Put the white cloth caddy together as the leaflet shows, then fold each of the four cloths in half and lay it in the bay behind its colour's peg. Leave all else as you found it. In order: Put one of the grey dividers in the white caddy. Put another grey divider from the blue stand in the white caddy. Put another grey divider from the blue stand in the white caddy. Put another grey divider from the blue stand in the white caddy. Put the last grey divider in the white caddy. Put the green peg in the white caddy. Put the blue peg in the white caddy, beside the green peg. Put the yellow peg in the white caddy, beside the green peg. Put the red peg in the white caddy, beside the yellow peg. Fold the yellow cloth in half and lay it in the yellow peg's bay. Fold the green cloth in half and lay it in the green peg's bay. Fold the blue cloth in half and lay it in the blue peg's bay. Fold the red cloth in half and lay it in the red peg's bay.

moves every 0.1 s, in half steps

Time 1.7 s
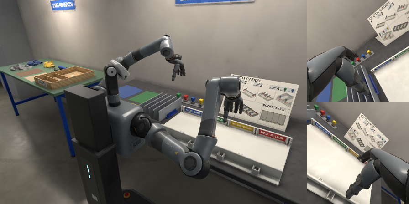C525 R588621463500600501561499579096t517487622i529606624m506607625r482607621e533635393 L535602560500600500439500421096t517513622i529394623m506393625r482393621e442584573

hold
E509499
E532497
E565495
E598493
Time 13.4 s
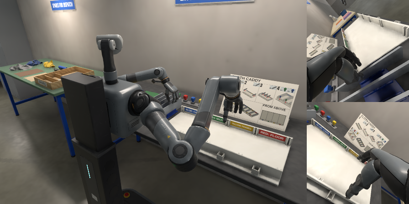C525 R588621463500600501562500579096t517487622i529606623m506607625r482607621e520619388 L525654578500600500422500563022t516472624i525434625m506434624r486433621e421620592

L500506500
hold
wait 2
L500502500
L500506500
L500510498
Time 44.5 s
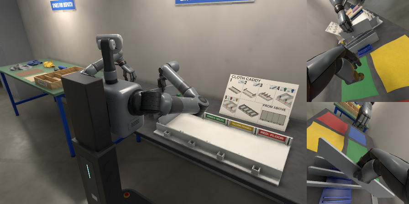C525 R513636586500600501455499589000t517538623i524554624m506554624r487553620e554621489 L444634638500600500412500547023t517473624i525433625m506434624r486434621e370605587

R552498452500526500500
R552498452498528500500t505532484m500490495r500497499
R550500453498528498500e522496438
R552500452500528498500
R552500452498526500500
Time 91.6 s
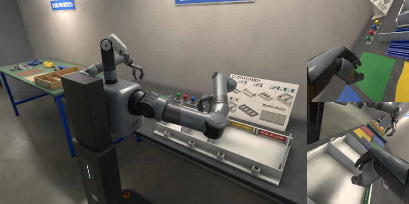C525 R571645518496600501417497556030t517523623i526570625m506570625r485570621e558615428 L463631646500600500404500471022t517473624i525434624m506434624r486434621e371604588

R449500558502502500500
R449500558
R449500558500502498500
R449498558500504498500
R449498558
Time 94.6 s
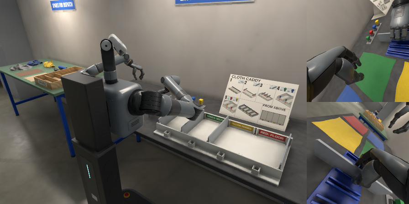C525 R509665592500600500423500564030t517523623i526570625m506570625r485570621e547630493 L463631646500600500404500471022t517473624i525434624m506434624r486434621e371604588

R500508498
hold
hold
R500498500i500499500m500499500
Rt500504501i499494500m500495500r500496500
Rm500495500
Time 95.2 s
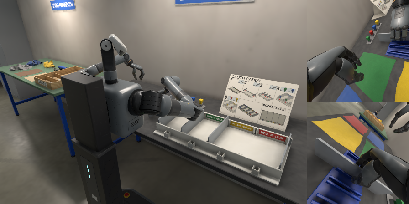C525 R509665592500600500423500564025t517525624i525567625m506567625r486568621e547631493 L463631646500600500404500471022t517473624i525434624m506434624r486434621e371604588

Rt500505500i499494500m500495500r500496500
Rt500506500i499494500m500495500r500496500
Rt500506500i499494500m500495500r500496500
Rt500505500i499494500m500494500r500496500
Rt500506500i499494500m500494500r500496500
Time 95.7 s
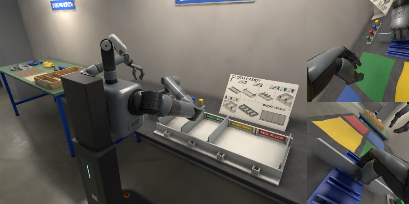C525 R509665592500600500423500564009t517533624i524558625m506559625r486562621e547631493 L463631646500600500404500471022t517473624i525434624m506434624r486434621e371604588

Rt500506500i499493500m500494500r500496500
Rt500506500m500494500r500495500
Rt500502499i500496498m500499499r501494500
Rt502516494i499490496m500497498r501490500
Rt504529487i499484492m500494496
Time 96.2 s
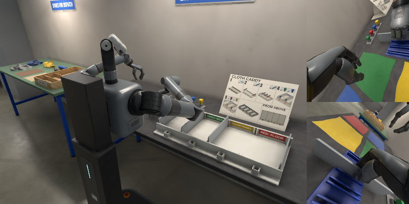C525 R509665592500600500423500564001t517536624i524554625m506555625r487554622e547631493 L463631646500600500404500471022t517473624i525434624m506434624r486434621e371604588

Rt505535482i498480490m500491495r500495498
Rt505533483r501493497
Rt505534483i498479490m500491496
Rr501493497
hold
Rt505533483
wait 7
R500486500
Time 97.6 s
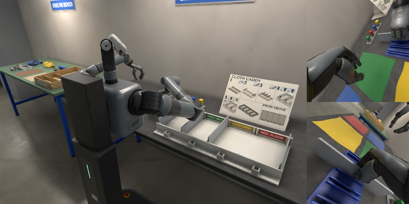C525 R509665592500600500423500564000t516538623i524554625m506554624r487553622e547631493 L463631646500600500404500471022t517473624i525434624m506434624r486434621e371604588

R500470500
R500458498
R500450498e509476506
R502438500e511468508
R500432500
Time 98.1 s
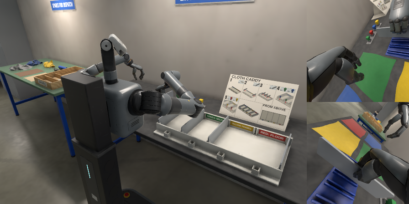C525 R509653592500600500423500564000t517538623i524554625m506554624r487552621e549625494 L463631646500600500404500471022t517473624i525434624m506434624r486434621e371604588

R500424498
R503420496500502500500
R512436488500510500500
R522458480500516500500
R532480469500524500500
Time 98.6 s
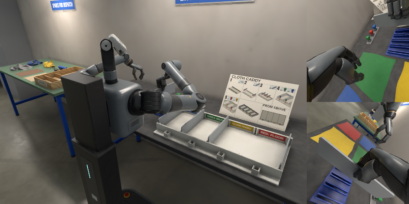C525 R511636589500600500428500569000t517538623i524554625m506554624r487552621e552618494 L463631646500600500404500471022t517473624i525434624m506434624r486434621e371604588

R537492464500528500500
R540500460498530500500
R542500461498532500500
R542498461500532500500
R540498460500530500500
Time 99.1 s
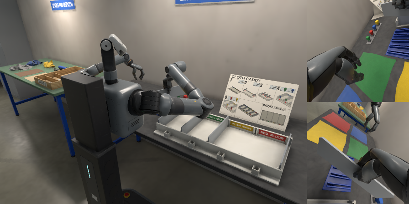C525 R522635579500600500451500587000t517538623i524554625m506554624r487552621e559620479 L463631646500600499404500471022t517473624i525434624m506434624r486434621e371604588

R540500460500530500500
R539500462500530500500
R541498463500530500500t506532484i498478489m500492496r501493497
R542500461498532500500
R540500460498532500500e510488447
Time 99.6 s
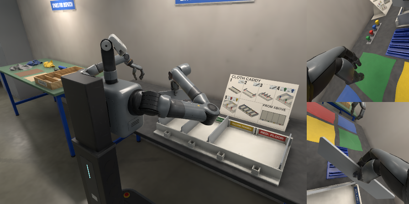C525 R534635568500600500479500598000t517538623i524554625m506553624r487551621e562621464 L463631646500600499404500471022t517473624i525434624m506434624r486434621e371604588

R540500460500530500500
R539498462500530500500
R540498460498530500500
R542500461498530500500
R542500461500532500500
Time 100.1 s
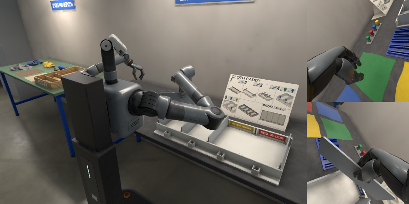C525 R545635557500600500508500600000t518538623i524554625m506553624r487551621e563618449 L463631646500600500404500471022t517473624i525434624m506434624r486434621e371605588

R540500460500532500500
R542498459498530500500
R542500459498530500500
R542500459500530500500
R542500457500532500500
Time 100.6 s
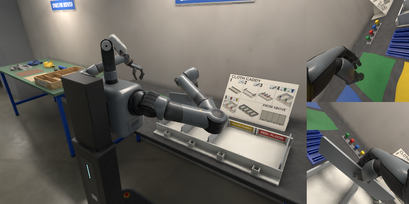C525 R556635545500600500537500593000t518538623i524554625m506553624r487551621e561614436 L463631646500600500404500471022t517473624i525434624m506434624r486434621e371605588

R540498460498530500500
R525500476498518500500
R507500493
Rt504532484i498477489m500493497
hold
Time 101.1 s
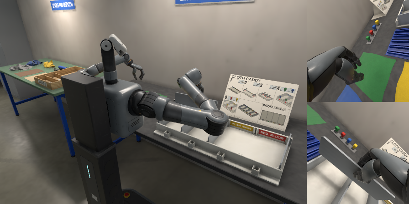C525 R562635540500600500550500587000t517538623i524554625m506553624r487551621e560612431 L463631646500600500404500471022t517473624i525434624m506434624r486434621e371605588

R503498496500502498500
R518500481500512498500
R535500466500524500500
R542500459500530500500
R542500457500530500500
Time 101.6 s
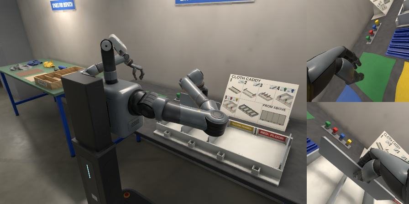C525 R568635534500600500563500578000t517538623i524554625m506553624r487551621e558610426 L463631646500600500404500471022t517473624i525434624m506434624r486434621e371605588

R542500457498530500500
R542498457498532500500
R542498459500532500500
R544500457498532500500
R544500457498532500500
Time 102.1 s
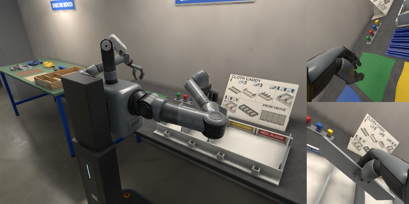C525 R580635522500600500583500556000t517538623i524554625m506553624r487551621e554608418 L463631646500600500404500471022t517473624i525434624m506434624r486434621e371605588

R542498459500530498500
R542500459500530498500e491492484
R542500457498532500500
R541498454498532500500
R539500454498530498500
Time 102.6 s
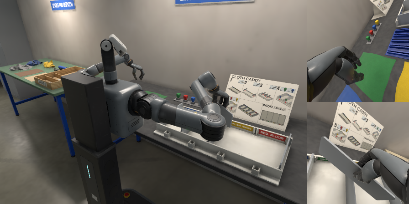C525 R592635510500600500596500529000t517538623i524554625m506553624r487551621e552607414 L463631646500600500404500471022t517473624i525434624m506434624r486434621e371605588

R537502452498530498500
R537502450500532498500
R537502450500532498500
R537502452498530498500
R535502451498530500500t503532485r500494497
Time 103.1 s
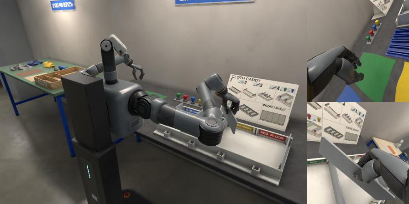C525 R602636496502600500600498500000t517538623i524555625m506553624r487551621e549610411 L463631646500600500404500471022t517473624i525434624m506434624r486434621e371605588

R535500451498532498500
R537502452498532498500e497496495
R537502450500532498500e497494495
R537500450500530498500
R535500451498530498500
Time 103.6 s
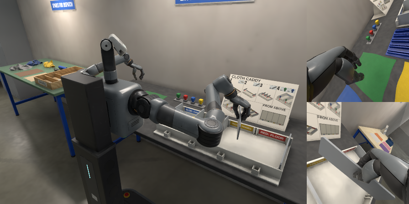C525 R613636482503600499595497470000t517538623i524554625m506553624r487551621e548610409 L463631646500600500404500471022t517473624i525434624m506434624r486434621e371604588

R535502453498530498500
R535504453498530498500
R529510461500524498500
R521516471500518500500
R513528482500512500500
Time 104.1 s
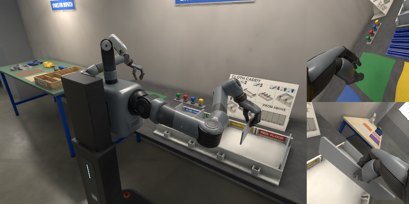C525 R621639471503600498585497448000t517538623i524554625m506553624r487551621e548611410 L463631646500600500404500471022t517473624i525434624m506434624r486434621e371604588

R505536493e496506497
R501538496498502500500e495506495
R500530500e498502498
R498516500
hold
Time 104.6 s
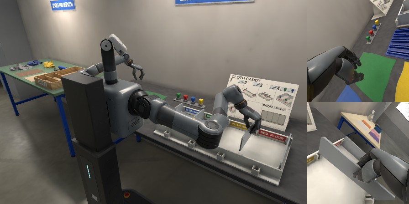C525 R622647470503600497584496445000t517538623i524554625m506553624r487551621e548612409 L463631646500600500404500471022t517473624i525434624m506434624r486434621e371605588

hold
hold
R500500500502500498500
R502504500
R502504500500500498500
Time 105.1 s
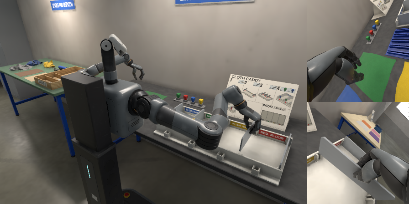C525 R622648470504600498584496445000t517538623i524554625m506553624r487551621e547613409 L463631646500600500404500471022t517473624i525434624m506434624r486434621e371605588

R500504500501498496500
R500506500
R500506498500500498500
R500504498500500498500
R500504500
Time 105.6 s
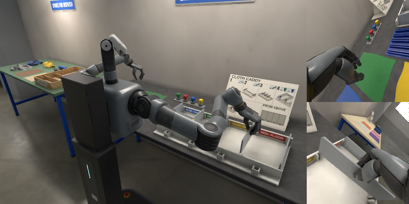C525 R622650470507600499584494446000t517538623i524554625m506553624r487551621e546614408 L463631646500600500404500471022t517473624i525434624m506434624r486434621e371605588

R500506500
R500508500
R498508500
R498508500
R500510500
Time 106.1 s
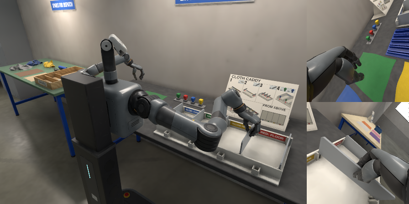C525 R622652470506600499584494446000t517538623i524554625m506553624r487551621e546614408 L463631646500600500404500471022t517473624i525434624m506434624r486434621e371605588

R500510500
R500508500
R498508500
R498510500m500494497
R500510500
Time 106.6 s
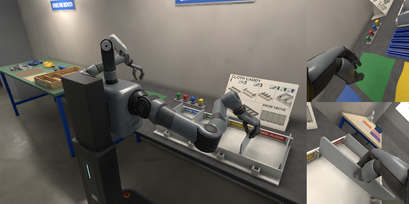C525 R622655470507600499584494446000t517538623i524554625m506553624r487551621e546615408 L463631646500600500404500471022t517473624i525434624m506434624r486434621e371605588

R500508500
R500508500
R500510500
R500508500
R498508500
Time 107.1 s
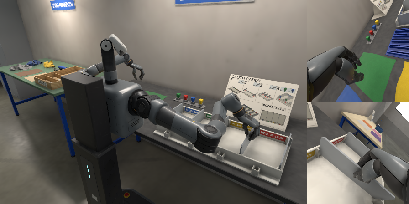C525 R622658470507600499584494446000t517538623i524554625m506553624r487551621e546616408 L463631646500600500404500471022t517473624i525434624m506434624r486434621e371605588

R498508500
R500510500
R500510500
R498508502
R498508500
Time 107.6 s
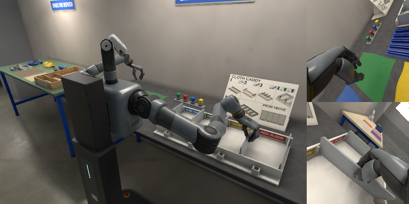C525 R622661470507600499584494446000t517538623i524554625m506553624r487551621e546617408 L463631646500600500404500471022t517473624i525434624m506434624r486434621e371605588

R500510500
R500510500502500500500
R500508500
R498508500
R498508500
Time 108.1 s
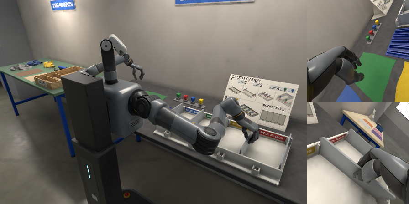C525 R622663470507600500584494446000t517538623i524554625m506553624r487551621e545618408 L463631646500600500404500471022t517473624i525434624m506434624r486434621e371605588

R498508502
R500500500500500500500
Rt503531485i498476488m500494497r500493496
R500500500
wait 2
Rr500494497
hold
Lt499502500i500497501m500501499
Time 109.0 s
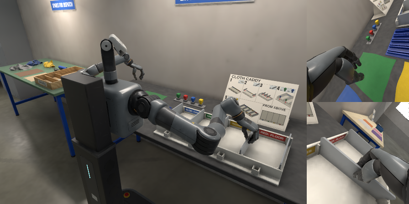C525 R622663470507600500584494446000t517538623i524554625m506553624r487551620e545618408 L463631646500600500404500471022t517473624i525434624m506434624r486434621e371605588

Lt499512502i501486503m500511491r501507496
Lt499526501i502473502m500518475r501519482
Lt501531499i503471499m500518463r502526463
Lt501528497i503476497m500510465r501518457
Lm500503478r500506470
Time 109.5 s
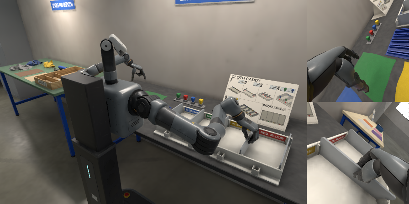C525 R622663470507600500584494446000t517538623i524554625m506553624r487551620e545618408 L463631646500600500404500471065t517509623i529398625m506456581r487461577e371605588

Lm500501490r500499485
Lr500499493
hold
Lm500500499r500500498
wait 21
Rt503529487m500495498r500495497 L502500500t500497501i500502501
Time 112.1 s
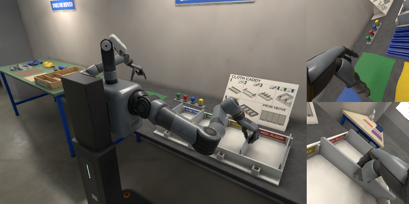C525 R622663470507600500584494446000t517538623i524554625m506553624r487551620e545618408 L463631646500600500404500471071t517513622i529395624m506456575r487460567e371605588

Rt501515495i499488496m500498499r500498499 L510502500500498500500t500488502i499511502
Rt500499500i500501500m500500499r500500501 L521504498500496500500t500483501i499516501
Rm500501500r500501500 L533506496498492500500t500486500
R500500502t500499500i500501500m500501500r500501499 L543508496498490500500t500490499i499509499
R500488502t500499500i500501500m500502500r500502499 L552510495500490498500t500493500i499510500
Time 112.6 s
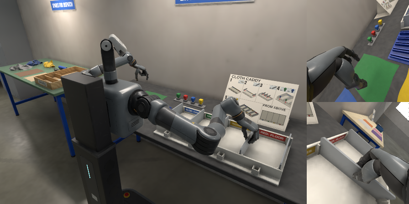C525 R622663470507600500584494446004t517535624i524557626m506555625r487553620e545618408 L471632645500600499406500465042t517493623i527413625m506456575r487460567e376606590

R500474500t500497500i500503500m500503500r500503500 L556510494500488498500t500491500i499511500
R500462500t500491500i501510499m500509500r499509500 L562510495498486498500i500505500
R498454500t500487499i501515499m500513500r499514501 L564512493498486498500t500497500i500504500
R500444500t500491500i501510499m500511500 L566514494498486500500t500498500
R502440502498498500500t500496500r499508500 L566512494500486500500t500502500i500501500
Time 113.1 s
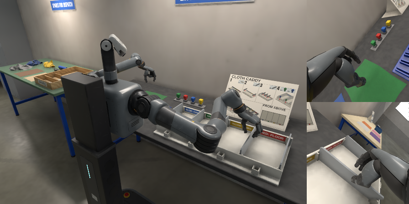C525 R622650470507600500584494446030t517523624i526570625m506569625r486567621e546616408 L489636644502600497412500453030t517486623i526423625m506456575r487460567e388611594

R501442508498494502500e509474504 L566512494500486498500t500494500i500507499m500500499r500500499
R497452516500492502500r500502500 L564512493498486498500t499499500i500500501m500500501r500499500
R495464526500486502500 L564512493498486498500i500499500m500500501
R496476532500482502500 L564512493500484498500t500501500r500500501
R495484538500480502500 L566512494500484498500
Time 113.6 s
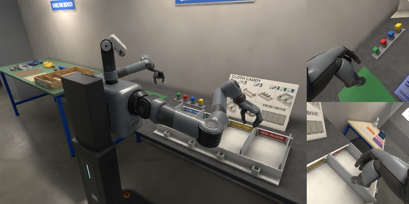C525 R621640476505600500590495457030t517523624i526570625m506570625r485570621e548611410 L507639642503600496419501441028t517484623i526424625m506456576r487460567e403614596

R493488541500476502500 L566512494500486498500i500499500m500500499
R493492541500476502500 L564512493498486500500
R495492542500476502500 L564512493498486500500
R494492544500476502500 L566512494500486498500
R494492544500476502500 L564512493500486498500
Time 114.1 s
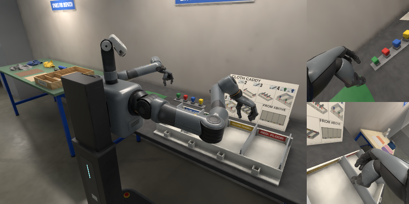C525 R620638488504600499598496479030t517523624i526570625m506570625r485570621e551609413 L525643640505600495428500431028t517484623i526423625m506456575r487460567e421614594

R494492544502474502500 L562514493500486498500
R492492543502476502500 L562516493500486498500e560490482
R492492543500476502500 L556522494498488498500
R494490544500476502500 L549528497500490498500
R494492544502476502500 L539540499500494500500
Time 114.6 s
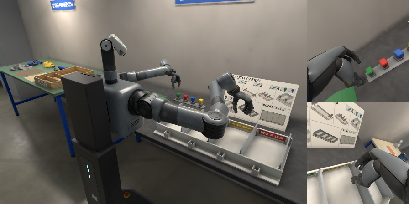C525 R618635500502600500600498502030t517523624i526570625m506570625r485570621e554607418 L541649639506600494436500423028t517484623i526423625m506456575r487460567e437613589

R492492543502476502500 L529544499500496500500
R493492537500478502500 L518542499
R494492531500482500500 L512540500
R495494526500486500500 L508534501500500498500
R497496518500490502500 L506524501
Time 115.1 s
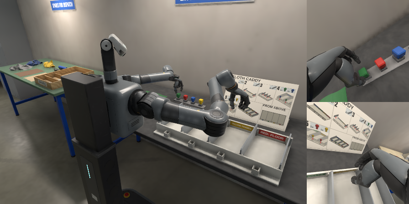C525 R617634509500600499598500519030t517523624i526570625m506570625r485570621e557607422 L545660639507600494437500422028t517484623i526423625m506456575r487460567e444616584

R498498510 L504514501
R500498502502498500500
hold
R498500500
hold
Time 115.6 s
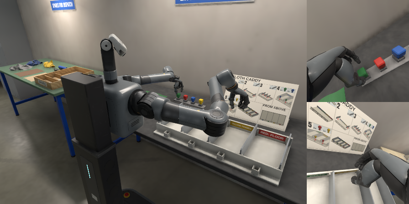C525 R616633510500600500598500521030t517523624i526570625m506570625r485570621e557608423 L545661639507600494437500422028t517484623i526423625m506456575r487460567e445616584

hold
L498500500500498500500
L498500500500494500500
L498502500500492500500
L500502500500490500500
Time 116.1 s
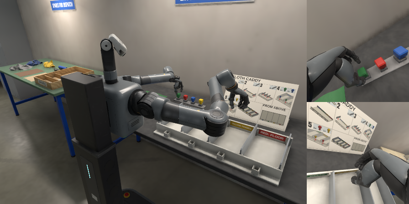C525 R616633510500600500598500521030t517523624i526570625m506570625r485570621e557608423 L545661639507600495441500420028t517484623i526423625m506456575r487460567e445617584

L498504502500488502500
L498504502500488502500
L498502502500488500500
L498502500500488500500
L498506500500490500500
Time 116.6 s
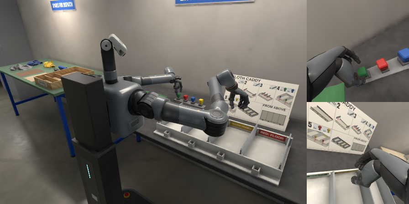C525 R616634510500600500598500521030t517523624i526570625m506570625r485570621e557608423 L545662639507600495450499413028t517484623i526423625m506456575r487460567e446617582

L500508502
L500510500498498500500
L500512500
L498512500500498502500
L498510500
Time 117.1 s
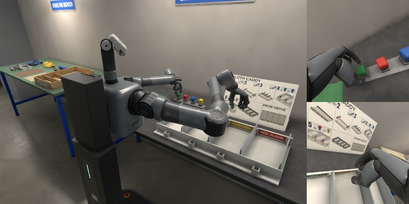C525 R616634510500600500598500521030t517523624i526570625m506570625r485570621e557608423 L544665640506600495452498412028t517484623i526423625m506456575r487460567e447618581

L500510500
L500512500
L500510500
hold
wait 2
Lt500495500i500504500
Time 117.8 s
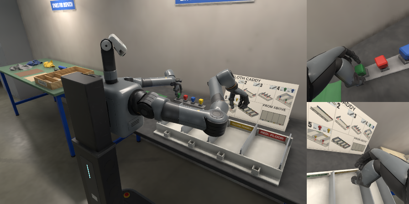C525 R616634510500600500598500521030t517523624i526570625m506570625r485570621e557608423 L545667640506600495452498412028t517484623i526423625m506456575r487460567e448619581

Li500505500
Lt500495500i500505500
Lt500496500i500505500
Lt500497500i500505500
Lt500497500i500505500
